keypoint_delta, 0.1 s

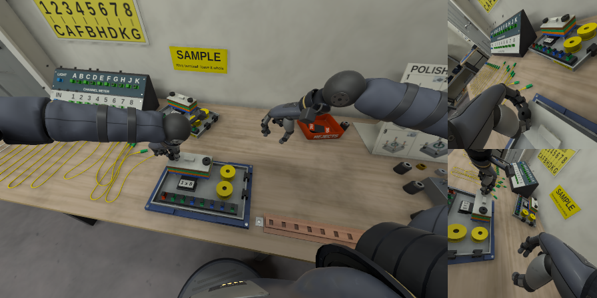R 167 357 380, 0 100 0, -71 0 71, 40, tips 14 19 124, 24 74 125, 6 74 125, -10 40 66, -21 39 60. L -187 443 368, 0 100 0, 78 0 -62, 22, tips 15 -28 125, 24 -64 125, 6 -66 125, -10 -41 57, -22 -41 52. Base. Head -15 48. Camera 1332, 0 74 67, 100 0 0

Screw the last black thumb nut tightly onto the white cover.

R500500500i500500500m500500500r500500500l500500500 L499500500481500501521500498t502484495i499506498m500507497r500500499l500500500 B500500500
